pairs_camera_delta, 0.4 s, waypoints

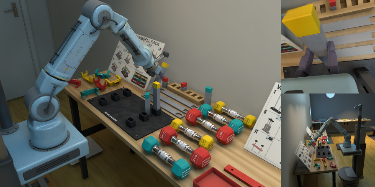R 111 -94 1422, 54 45 71, 63 35 -69, 29. Base. Camera 745, -2 -88 -47

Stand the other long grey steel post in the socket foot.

position x=-148 y=-22 z=+14 rotation rx=+14.4 ry=+9.0 rz=-16.0 grip=-29
